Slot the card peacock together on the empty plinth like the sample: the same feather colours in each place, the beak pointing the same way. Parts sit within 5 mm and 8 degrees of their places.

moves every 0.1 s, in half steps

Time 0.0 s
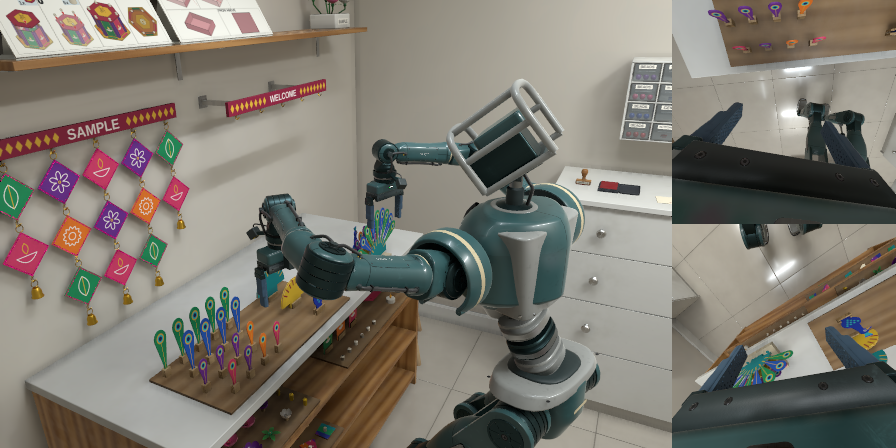C522 R531650624499600501426500433110e604606641 L465656523500600500574500567110e492604453

hold
R500494500 L500494500
R500480500e500482500 L500480500e500482500
R500464500e500464500 L500462500e500464500
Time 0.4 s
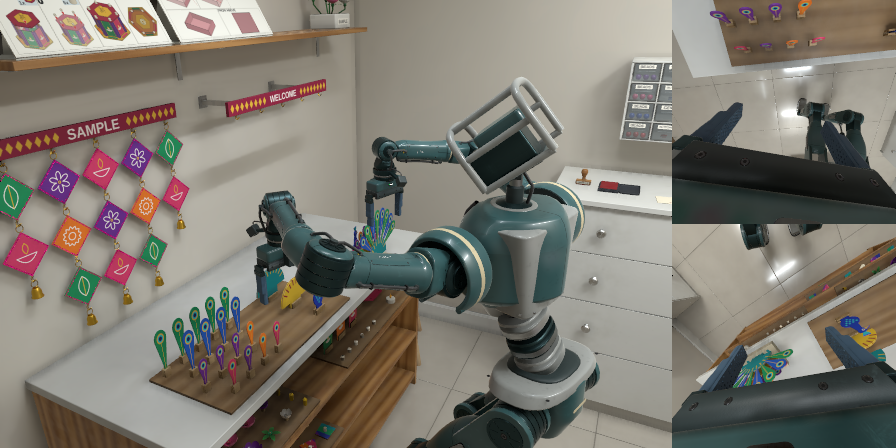C522 R531647624499600501426500433110e604605641 L465653523500600500574500567110e492602453

R500452500e500452500 L500452500e500452500
R500450500e500452500 L500450500e500452500
R500452500e500452500 L500452500e500452500
R500464500e501458502 L500464500e499458498
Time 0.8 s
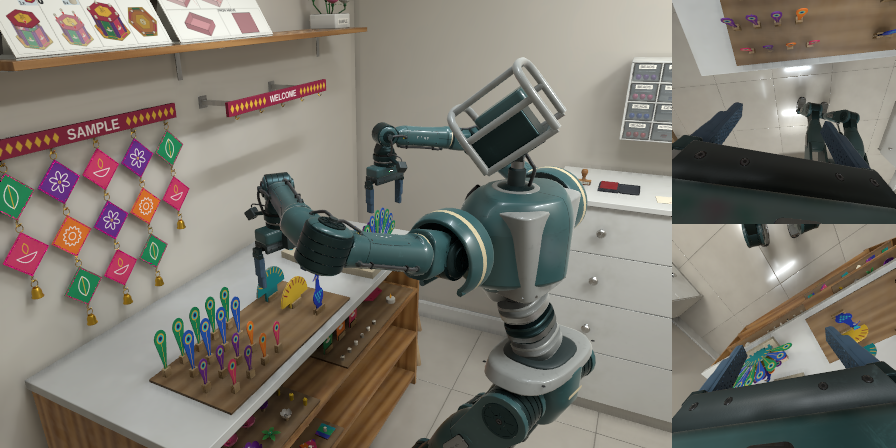C522 R531637624499600501426500433110e604595641 L465643523500600500574500567110e492592453

R500482500 L500482500
hold
hold
hold
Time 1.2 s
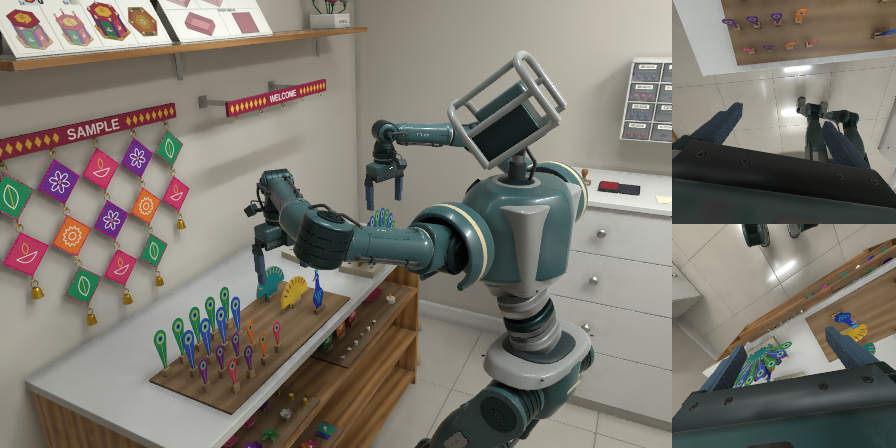C522 R531636624499600501426500433110e604592641 L465642523500600500574500567110e492589453

hold
hold
B501499504
B503497511
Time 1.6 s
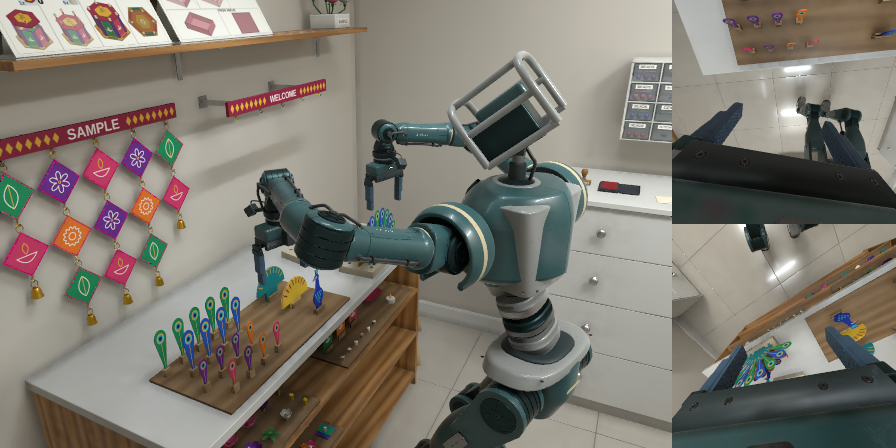C522 R530635624499600501427500432110e604592641 L465642523500600500573500568110e492589453

B507495521
B510492531
B513490541
B515487550
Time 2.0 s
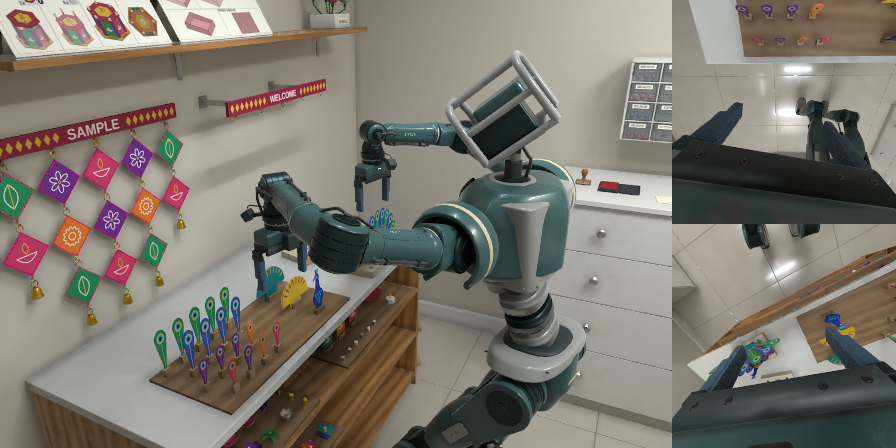C522 R521635622499600501434500425110e594592645 L465642515500600500566500575110e498589449

B518486557
B520484565
B522483571
B524482576
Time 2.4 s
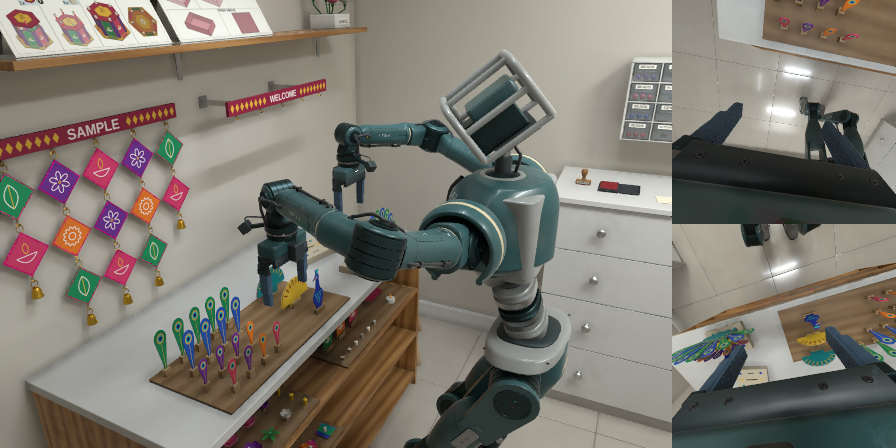C522 R502635615499600500449500414110e571592652 L469642500499600500551500586110e513589441

B525481579
B526481582
B526480583
B527480584
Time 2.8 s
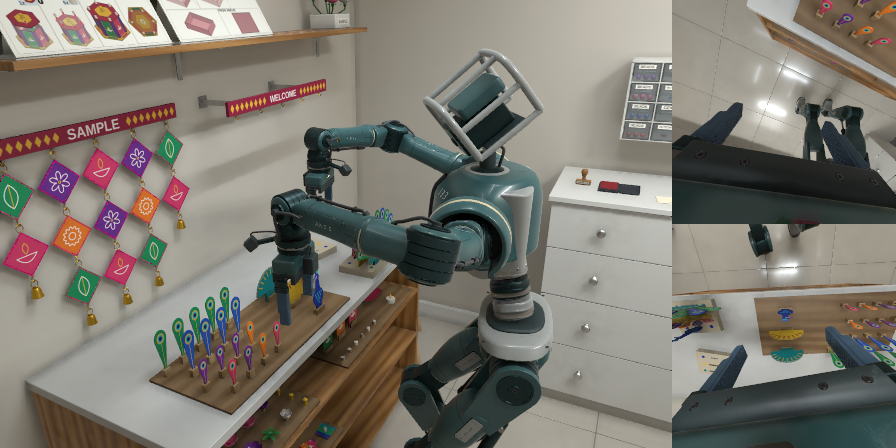C522 R482635602499600500471500404110e540592655 L477642482499600500529500596110e534589436

B527480584
B526481581
B524482578
B523483573
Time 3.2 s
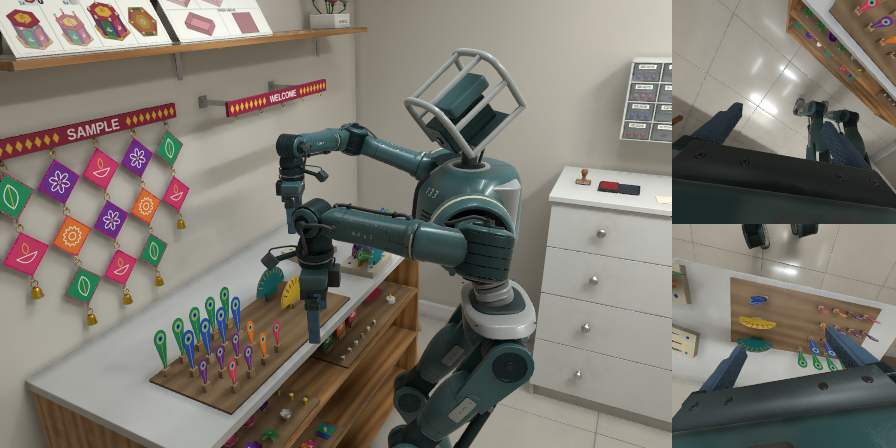C522 R466635586499600500494500400110e509592650 L488642468499600500506500600110e555589436

B521484568
B519485562
B517487554
B514488546
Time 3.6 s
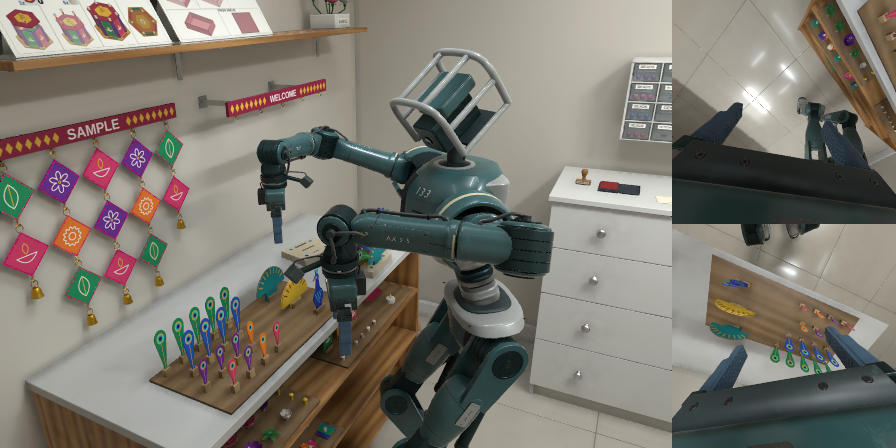C522 R456635571499600500512500401110e487592641 L499642459499600500488500599110e571589439

B511491537
B508493528
B506496518
hold
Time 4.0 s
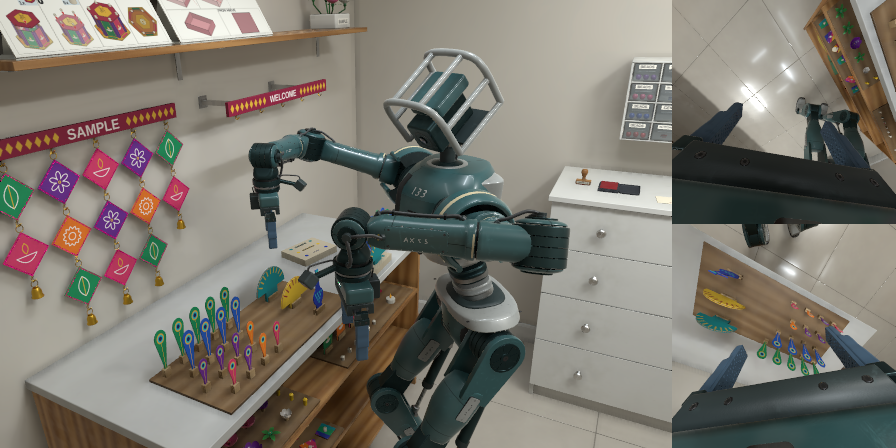C522 R453635564499600500519500402110e477592635 L504642455499600500481500598110e578589442

hold
hold
hold
hold
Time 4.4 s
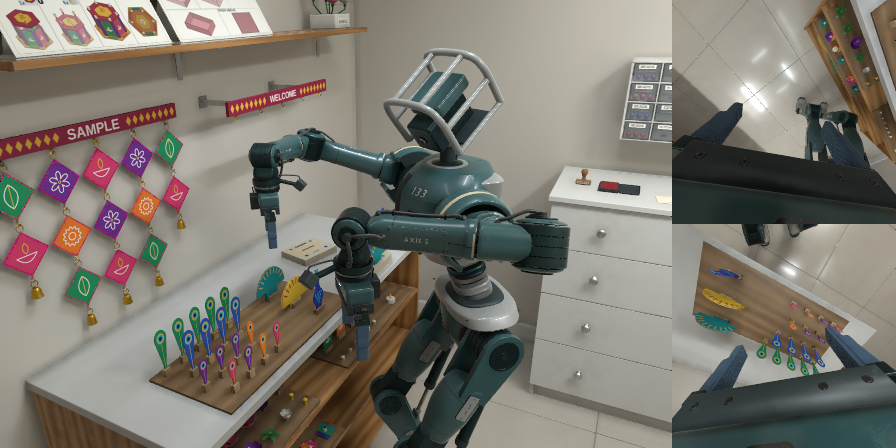C522 R453635564499600500519500402110e477592635 L504642455499600500481500598110e578589442

R508510509500518500460
R516518520500538500460
R525528534500558500460
R530534540500572500460
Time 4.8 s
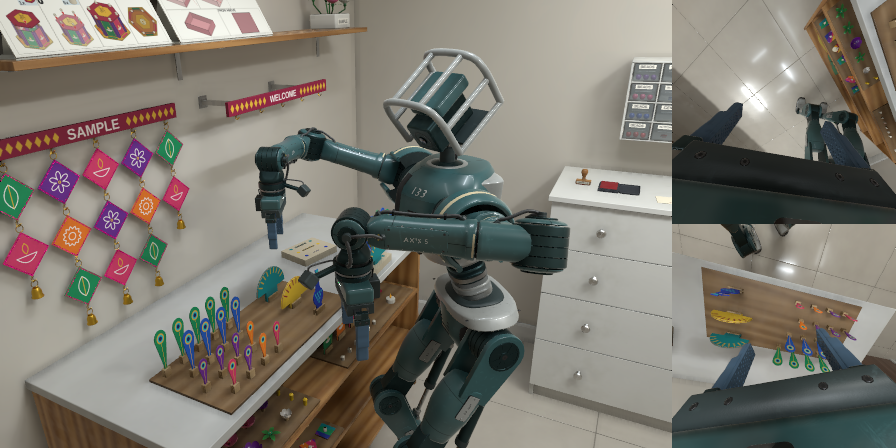C522 R457640569499600500488500401082e477593640 L504642455499600500481500598110e578589442

R533540545500580500460
R533540545500580500460
R532538546502580499460e516502552
R530536547500580497464e517500550
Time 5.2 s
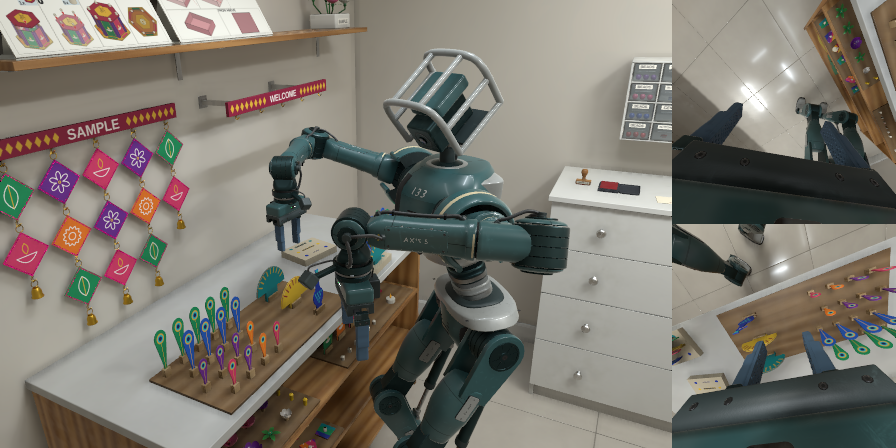C522 R463647577499600500442500419051e480594651 L504642455499600500481500598110e578589442

R532536549499580498500
R532538549500580500500
R530542550500580500500
R531542552502580499500
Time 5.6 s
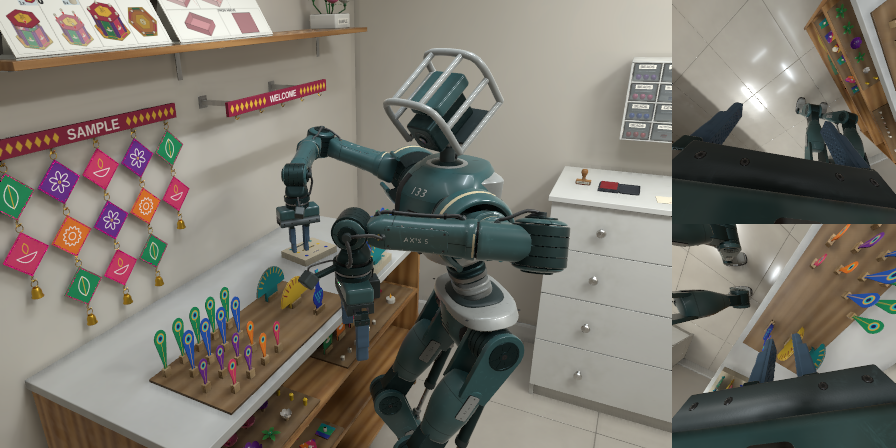C522 R469655588499600500407499464024e484596662 L504642455499600500481500598110e578589442

R533546553502580499500e527512553
R533550553500582500500e529514549
R532556556500580500500e531522552
R531560555500576500500e530528547
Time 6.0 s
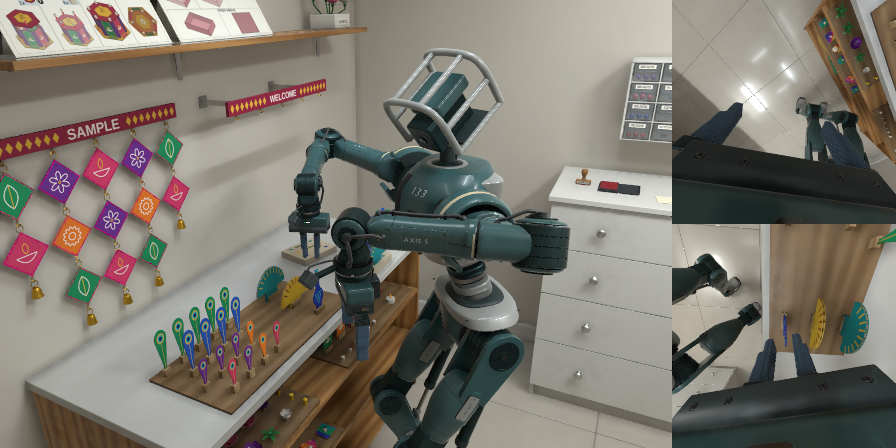C522 R476668601500600500404500528024e490600673 L504642455499600500481500598110e578589442

R523560541500554500500
R513550523500530500500
R505530509502512499500
hold
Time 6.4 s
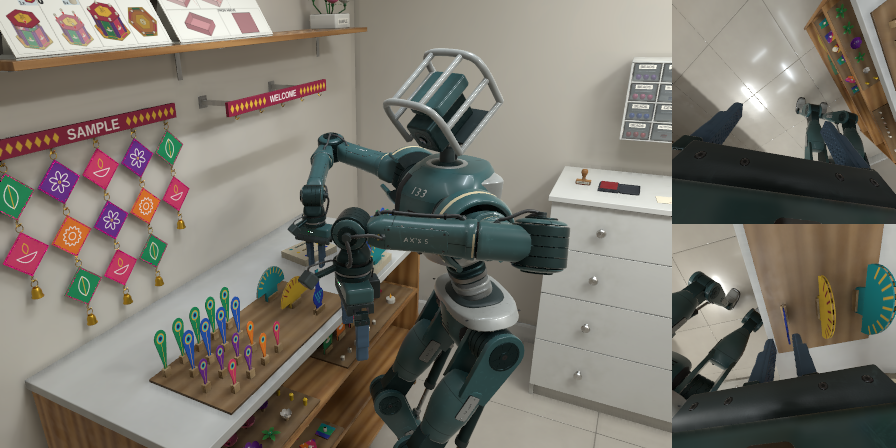C522 R479676605500600500411500547024e493605678 L504642455499600500481500598110e578589442

hold
hold
hold
R499522511497502497500
R498544517496502495500
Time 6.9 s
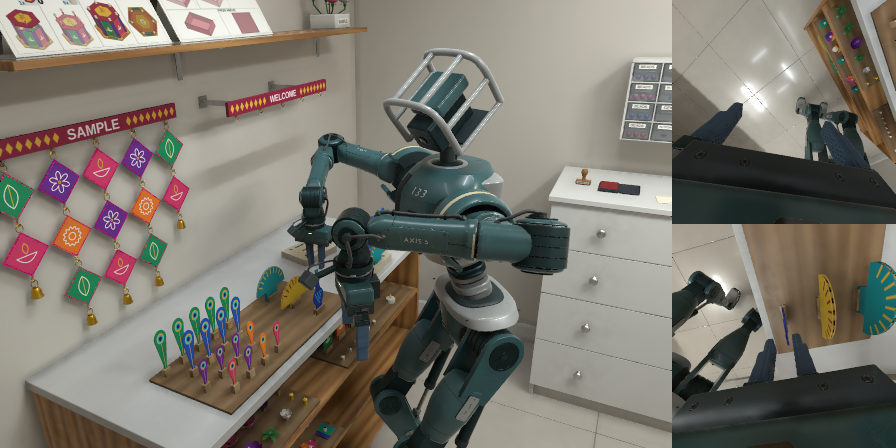C522 R479679607501600499412501547024e493606678 L504642455499600500481500598110e578589442

R500550516
R499540506499500498500
R502540499
R502542499
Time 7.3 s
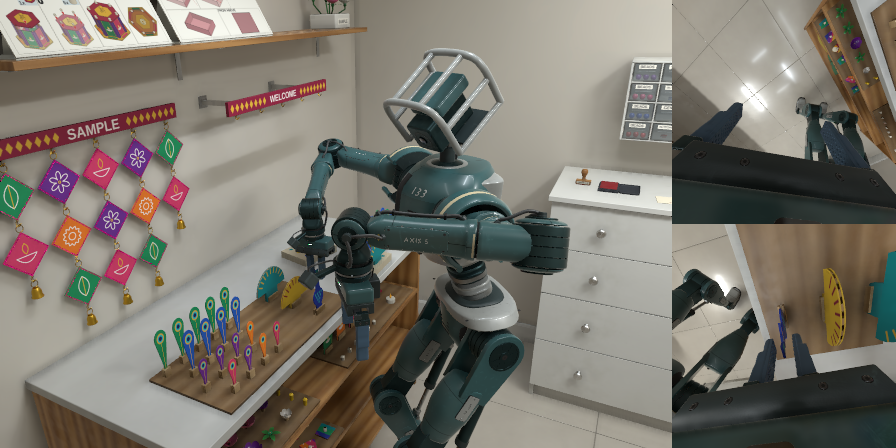C522 R479689608503600499412503547024e493610679 L504642455499600500481500598110e578589442

R502534499
R500520500
R500510500
R500506500
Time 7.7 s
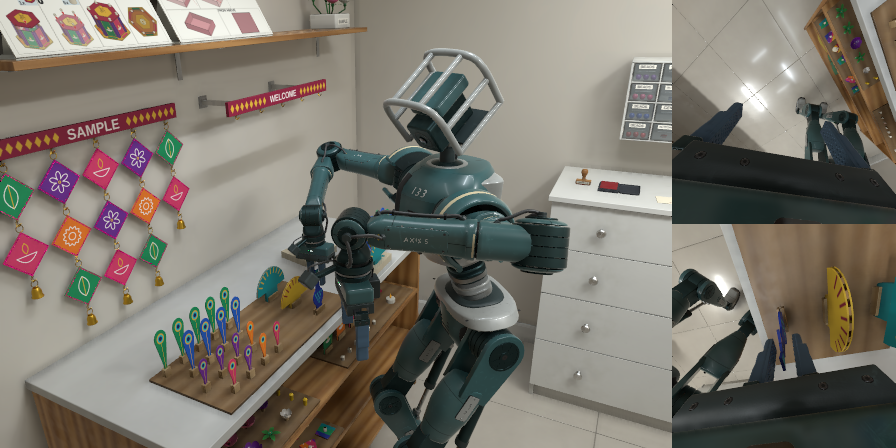C522 R479693608502600499412503547024e492613678 L504642455499600500481500598110e578589442

hold
hold
R500500500500500500476
hold
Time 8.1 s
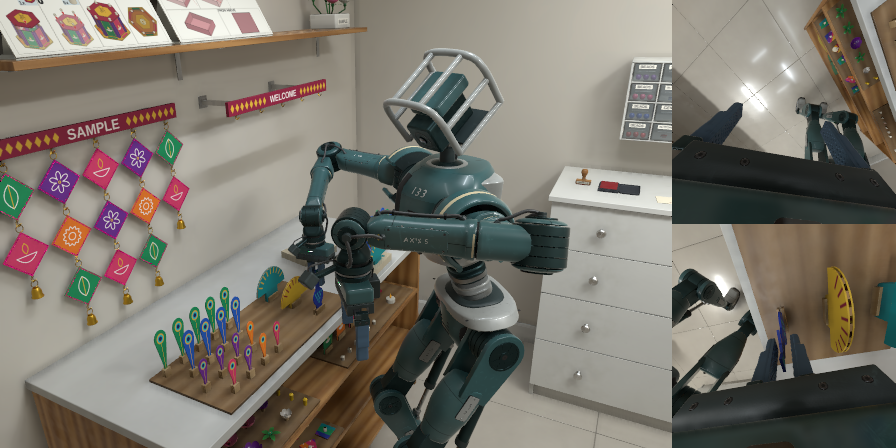C522 R479693608502600499412503547014e492613678 L504642455499600500481500598110e578589442

hold
hold
hold
hold
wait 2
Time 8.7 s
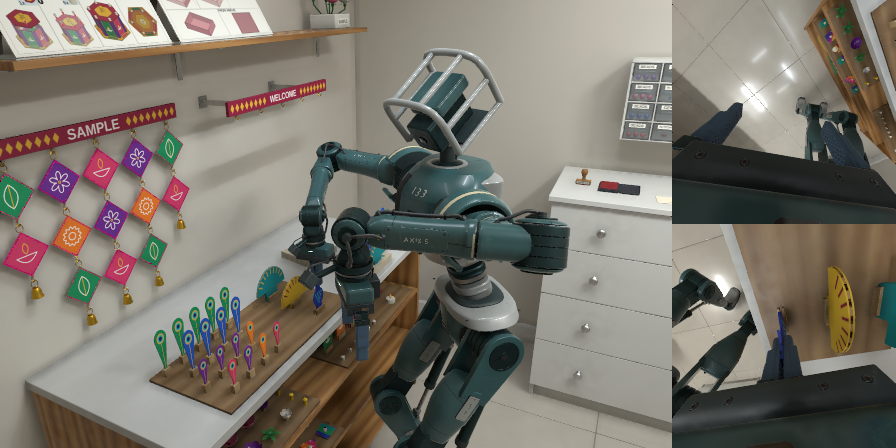C522 R479693608503600498412503547002e492613678 L504642455499600500481500598110e578589442

R500478500e503482503
R498454501
R498444510
R497450525500502500500
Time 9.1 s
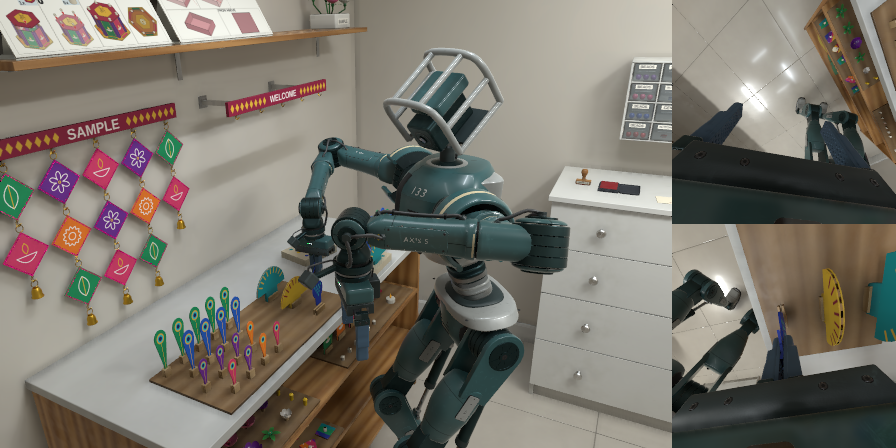C522 R478685609502600498412503547002e494609680 L504642455499600500481500598110e578589442

R496470552500504500500
R494494579501504502500
R495506599501506502500
R494506605500506500500
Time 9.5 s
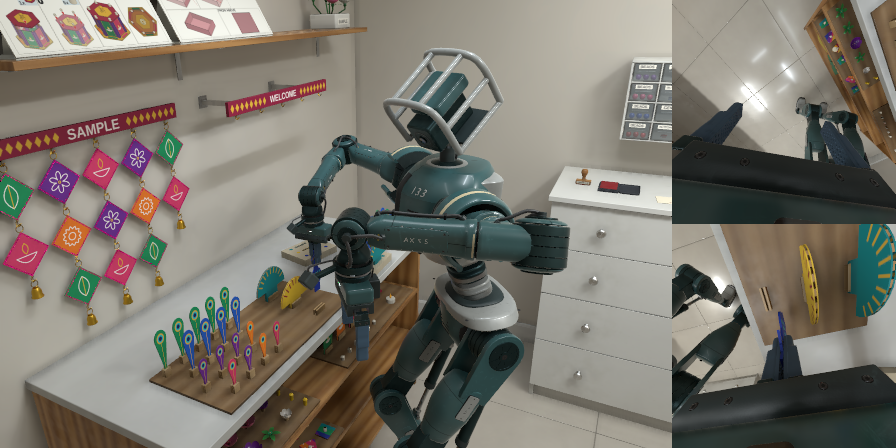C522 R477682621502600498413502549002e507610691 L504642455499600500481500598110e578589442

R493504606502508499500
R492502609503508500500
R492500609501508502500
R492500609501508502500
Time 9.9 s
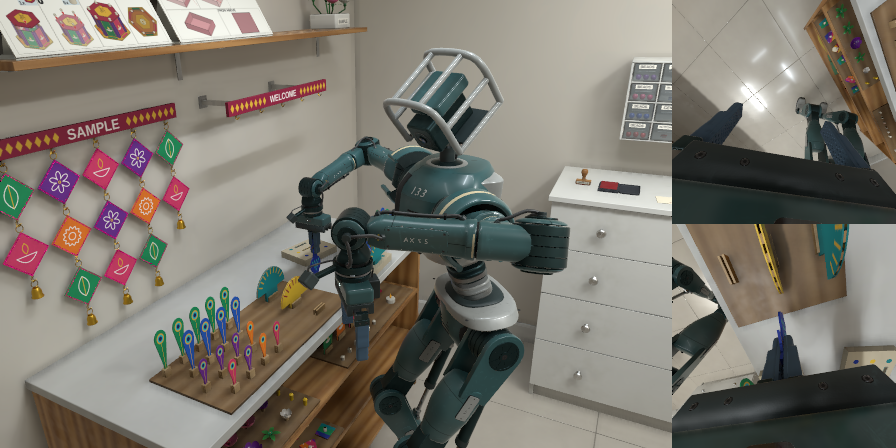C522 R476683646501600498416502555002e527615701 L504642455499600500481500598110e578589442

R492500609503508500500
R492498609503506500500e566520512
R492496609501506502500e557520508
R493496606501508502500e547520504
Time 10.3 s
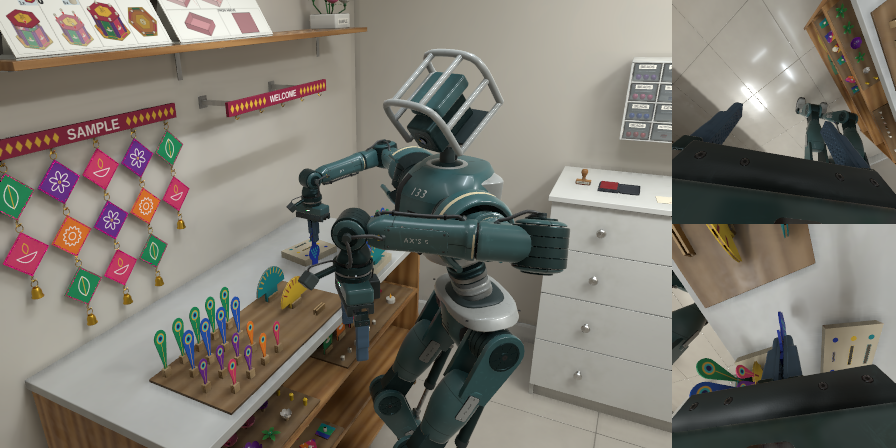C522 R475682666501600499419502558002e541619704 L504642455499600500481500598110e578590442

R491498607501508502500
R492500609501506502500
R492500609501506502500
R493500606503506500500
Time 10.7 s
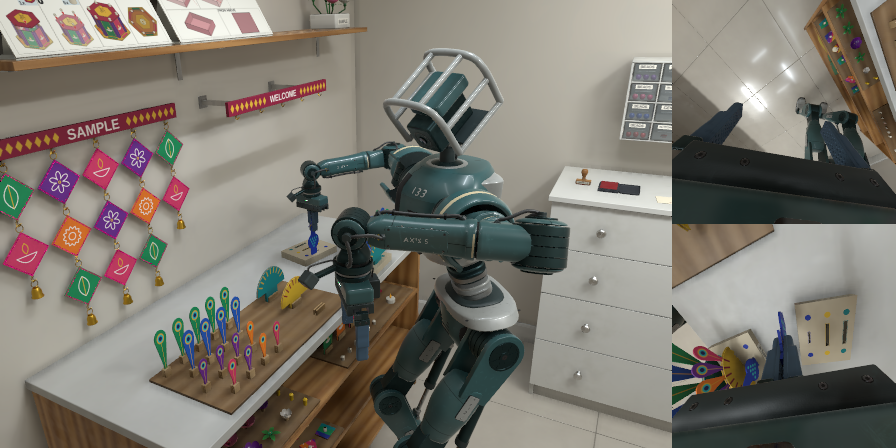C522 R473682692500600499422501563002e547621704 L504642455499600500481500598110e578589442

R492500599503506500500e500502500
R493504585e494504499
R495514555500504500500
R496524527
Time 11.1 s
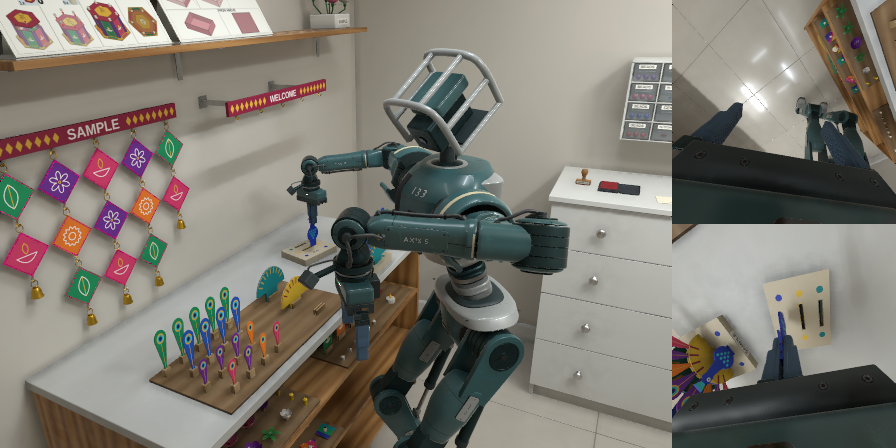C522 R472683709500600499425501566002e547621704 L504642455499600500481500598110e578589442

R498520507
hold
R500500500
hold
hold
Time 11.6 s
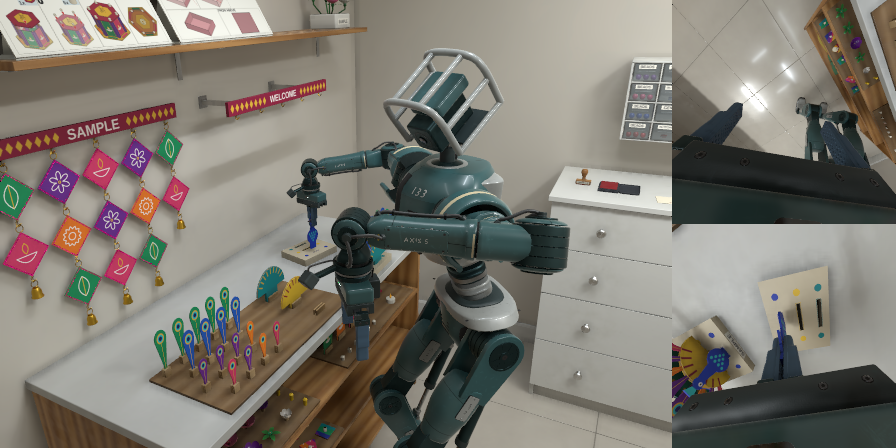C522 R471686710500600500425500566002e546621704 L504642455499600500481500598110e578589442

hold
R503500500
R507502499501500502500
R510504500501502502500
R510504500
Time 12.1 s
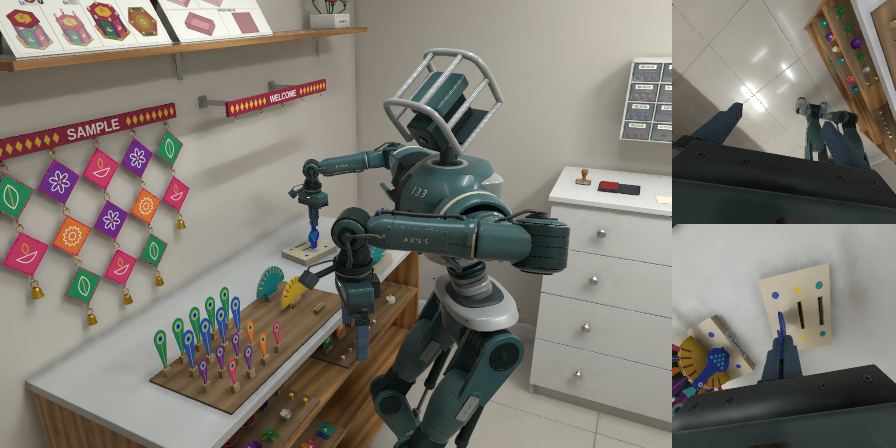C522 R473686710499600500425499567002e548621704 L504642455499600500481500598110e578589442

R510504500500502500500
R507504499
R504502499
R502504499
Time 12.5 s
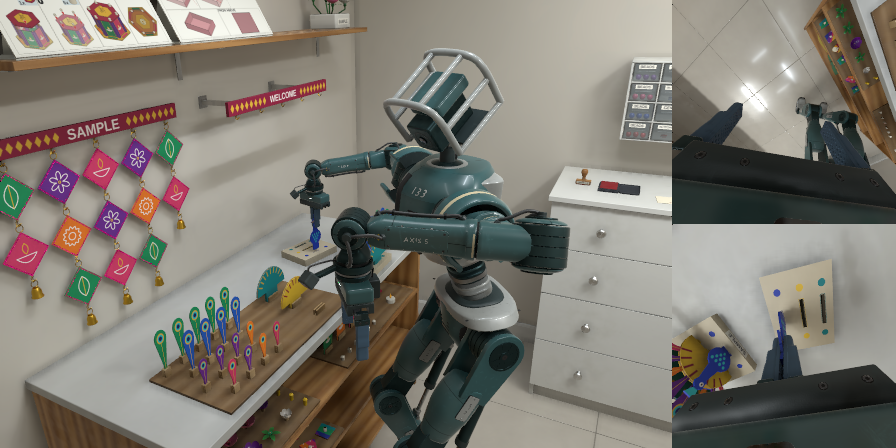C522 R474687710499600500426499567002e549622704 L504642455499600500481500598110e578589442

R500506500
R500510500
R500510500
R500510500
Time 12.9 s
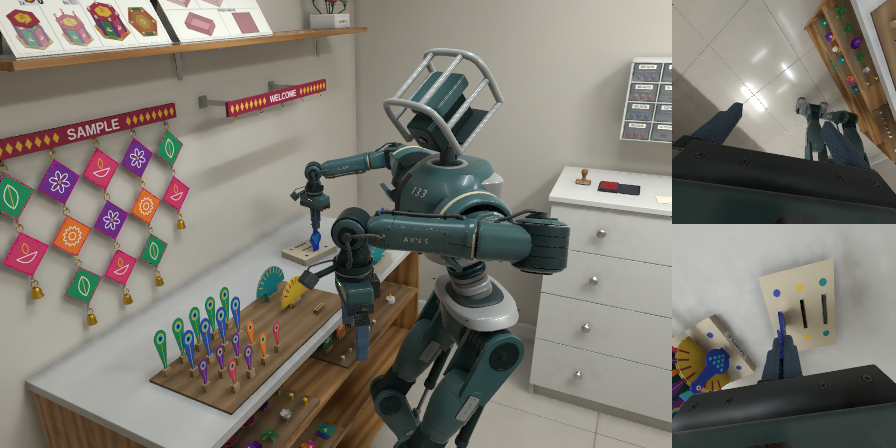C522 R474689710499600500426499567002e549621704 L504642455499600500481500598110e578589442

R500510500
R500510500
R500512500
R500512500
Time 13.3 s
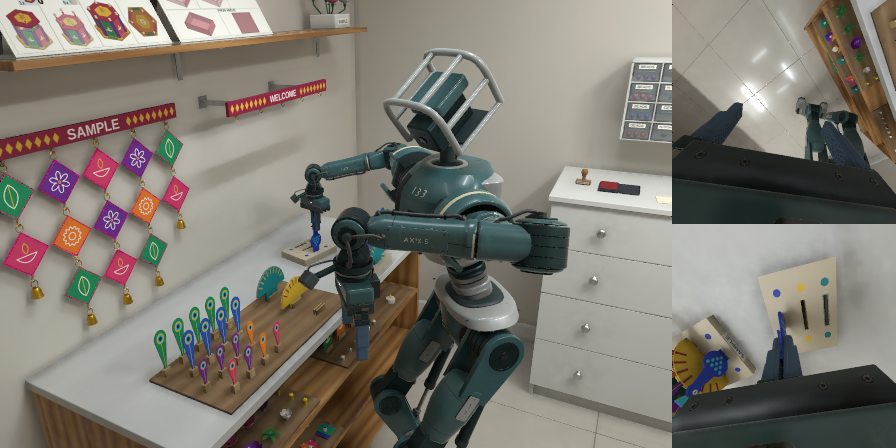C522 R474691710499600500426499567002e549621704 L504642455499600500481500598110e578589442

R500510500
R500508500
R498506501500502500522
R498504501
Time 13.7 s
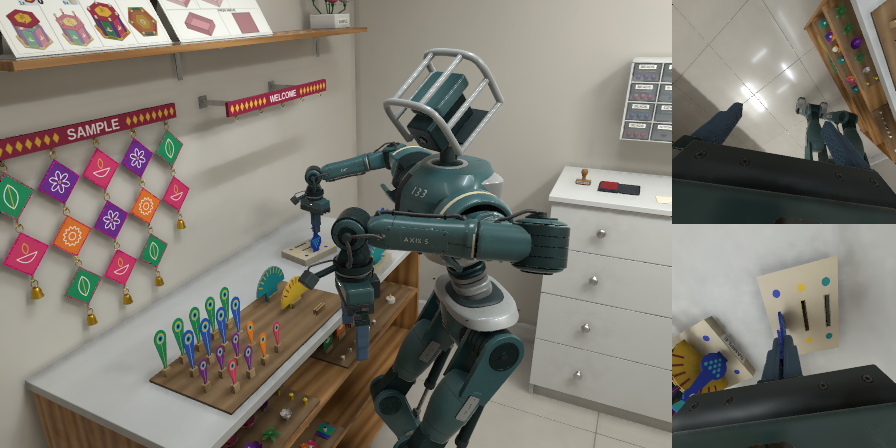C522 R474692710499600500426499567002e548621704 L504642455499600500481500598110e578589442

hold
hold
hold
hold
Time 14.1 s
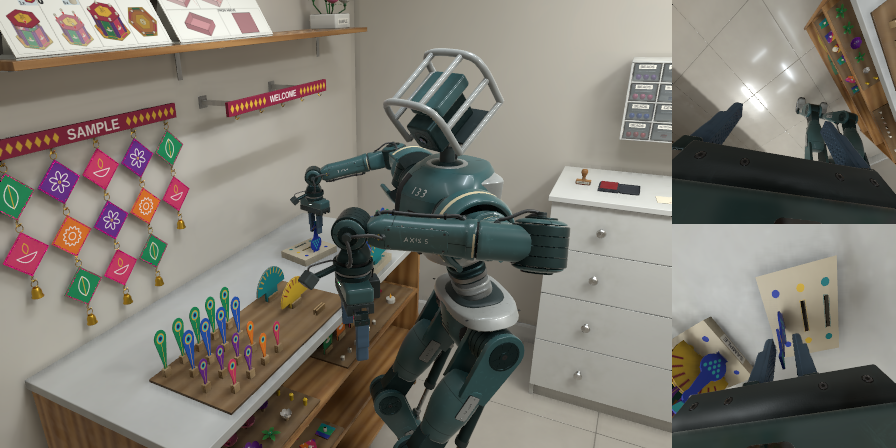C522 R474693710499600500426499568024e548621704 L504642455499600500481500598110e578589442

hold
R497478497
R494454492501498502500
R478436476
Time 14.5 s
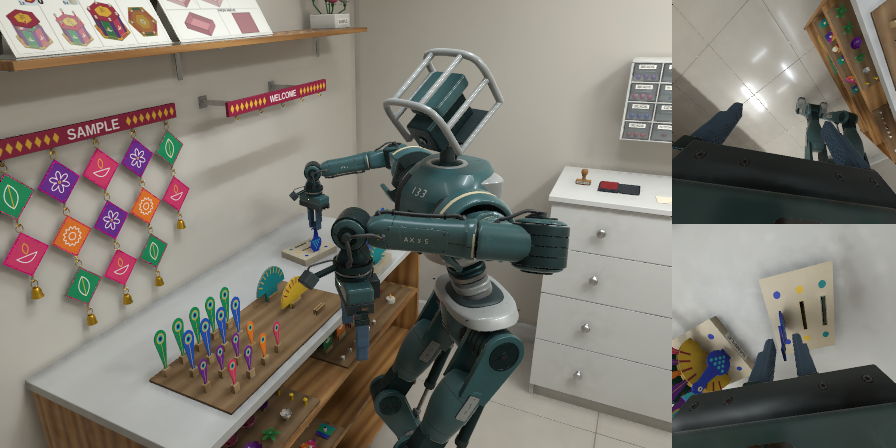C522 R473688710499600500426499567024e549621705 L504642455499600500481500598110e578589442

R464432455500496500500
R458448429499494498500
R466474409499492498500
R478496399500490500500
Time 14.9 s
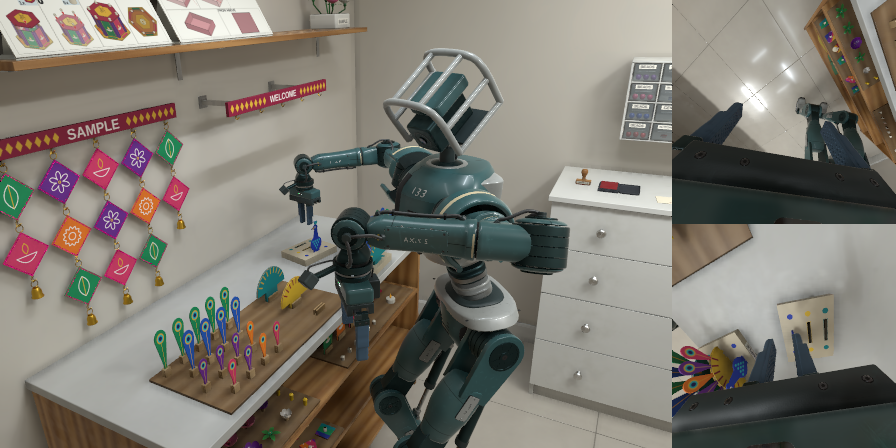C522 R466678693499600500423499564024e542619704 L504642455499600500481500598110e578589442

R487510395500488500500
R496520396499488498500
R499526396499490498500
R501530396500490500500
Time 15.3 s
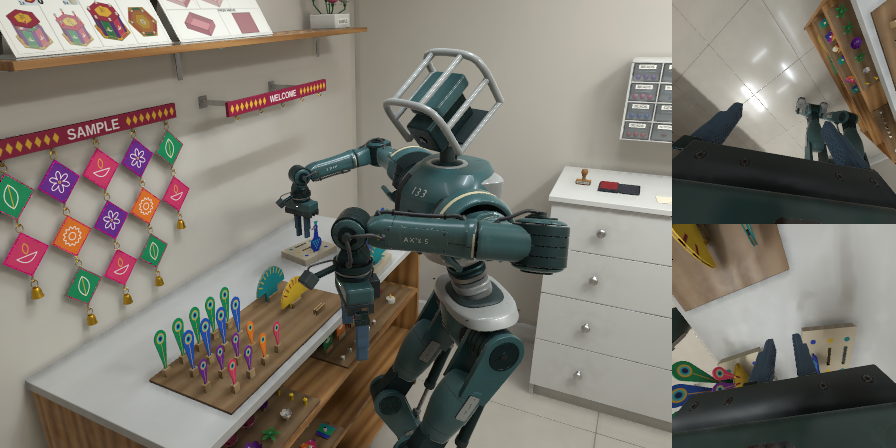C522 R464682671500600500418499557024e534617703 L504642455499600500481500598110e578589442

R503530398500490500500
R503528398497490500500e442486482 Le500502500
R500526398497490500500e430484477
R494518397500490500500
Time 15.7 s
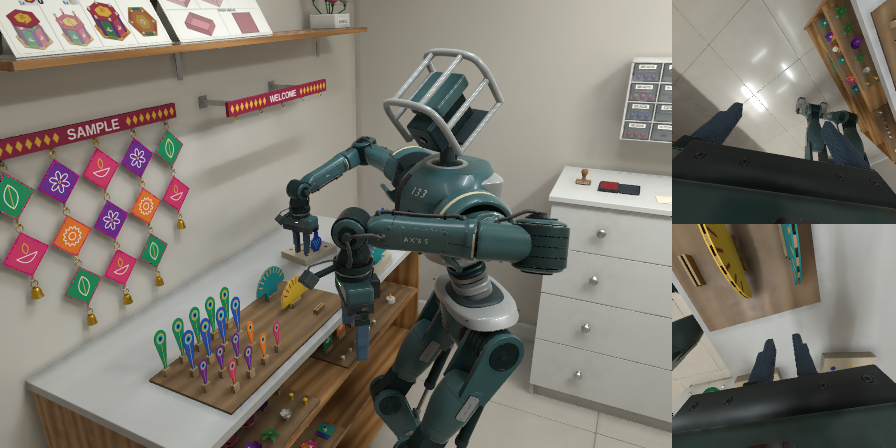C522 R465687650500600500414500551024e522614699 L504642455499600500481500598110e578589442

R495516394499492498500
R487508395498494501500
R484502397498494501500
R481496405e425486442
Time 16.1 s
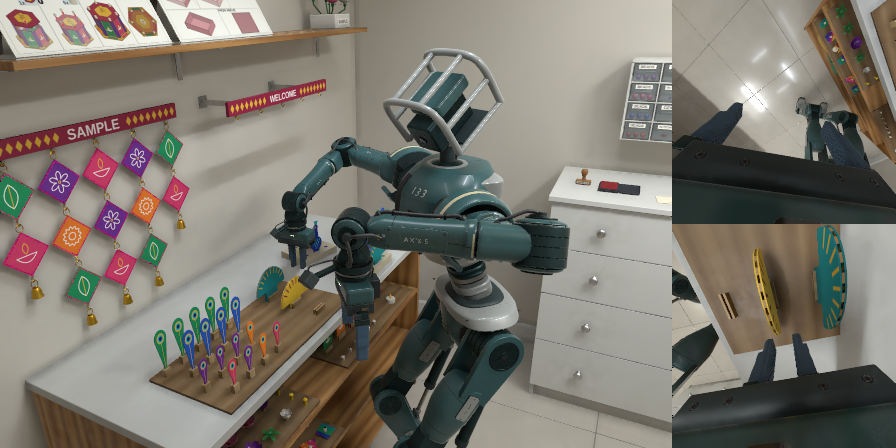C522 R462689628500600500412500547024e504612689 L504642455499600500481500598110e578589442

R479492419499498498500e436484446
R484502448
R492516471
R498518491
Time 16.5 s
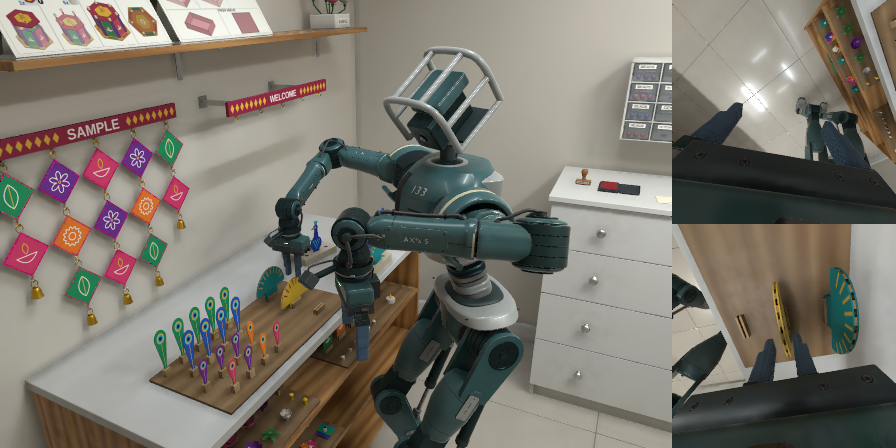C522 R459690618500600500411500546024e494610680 L504642455499600500481500598110e578589442

hold
R500500500
R500500500
hold
hold
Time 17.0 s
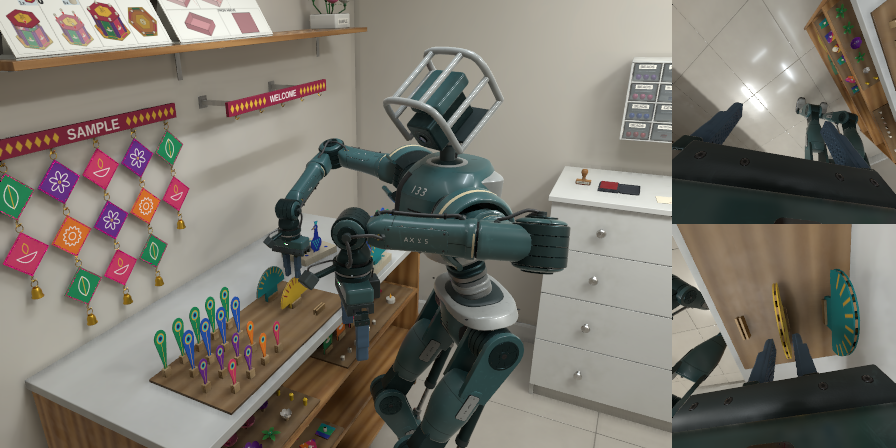C522 R459691618500600500411500546024e494611680 L504642455499600500481500598110e578589442

R499518498501502502500
R500536497503504503500
R500542497
R499534498
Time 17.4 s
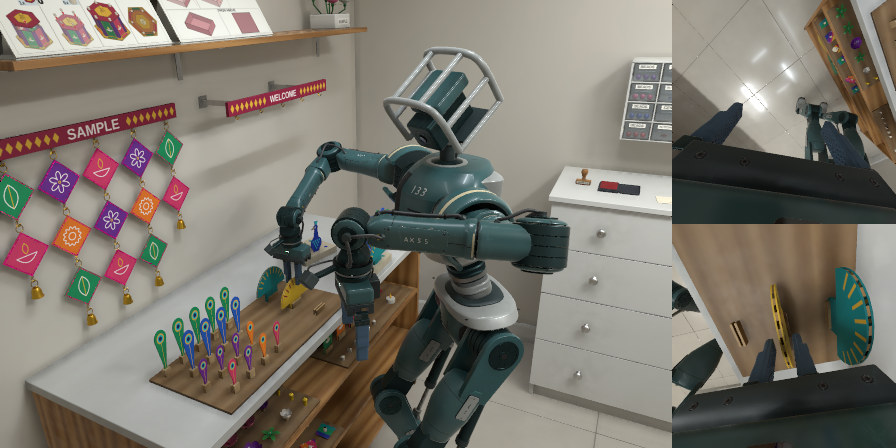C522 R459697617499600501412499548024e493613679 L504642455499600500481500598110e578589442

R500526500
R500520500
R500512500
hold
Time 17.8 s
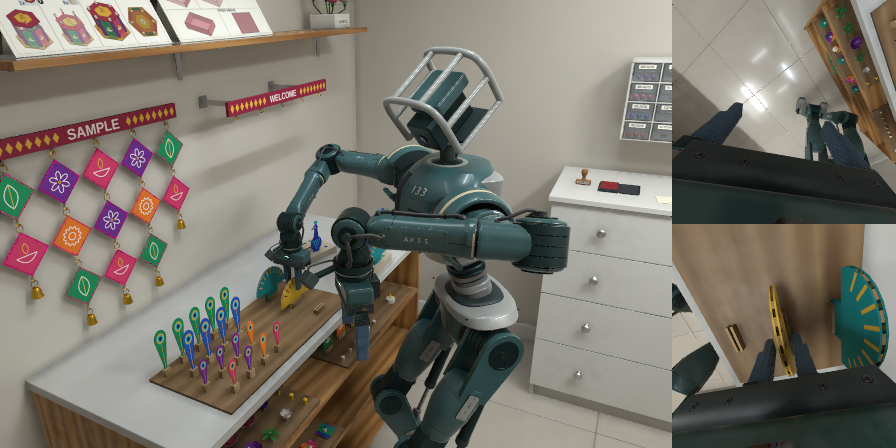C522 R459701617499600501412499548024e492615678 L504642455499600500481500598110e578589442

hold
R500500500500500500476
hold
hold
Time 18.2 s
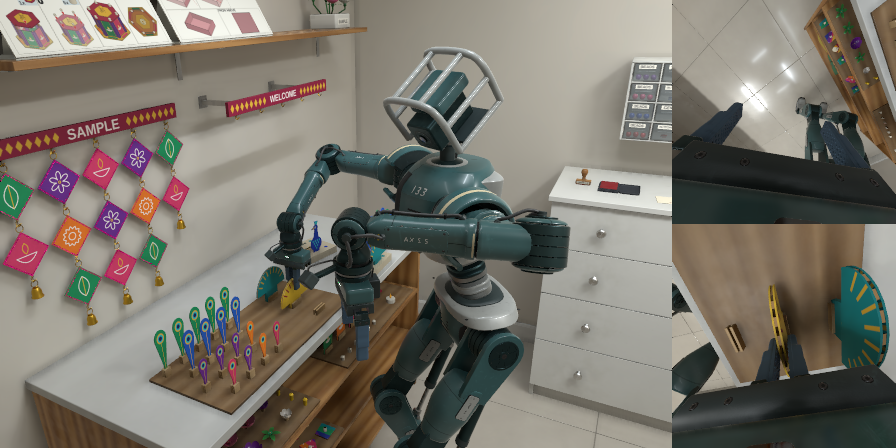C522 R459701617499600501412499548008e492615678 L504642455499600500481500598110e578589442

hold
hold
hold
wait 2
R500476500
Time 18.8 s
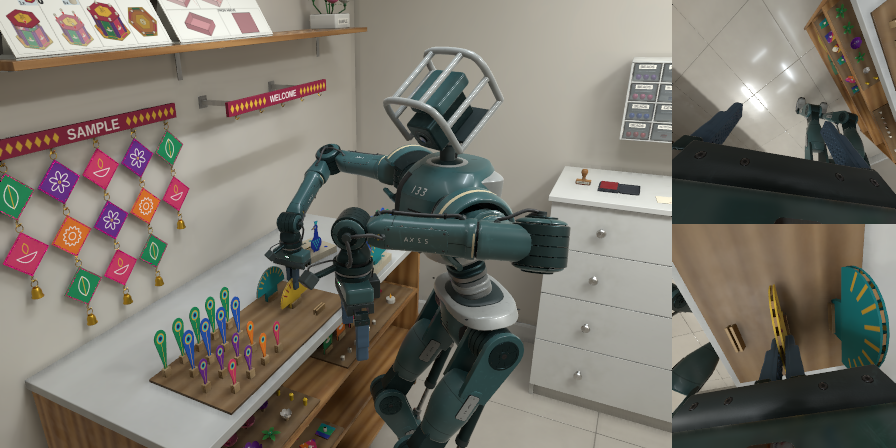C522 R459701617499600501412499548006e492615678 L504642455499600500481500598110e578589442

R500454503
R502438512498502501500
R503440529
R505454560500504500500
